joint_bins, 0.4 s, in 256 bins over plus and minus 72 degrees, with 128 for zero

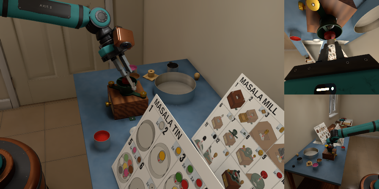R joints 3 0 108 -42 58 80, 702 -165 174, 28 -59 -76, 90 43 0, 22. Camera 364 -1056 747, 34 74 -58, 91 -41 1

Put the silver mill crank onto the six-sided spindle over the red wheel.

128 128 129 127 127 129 1
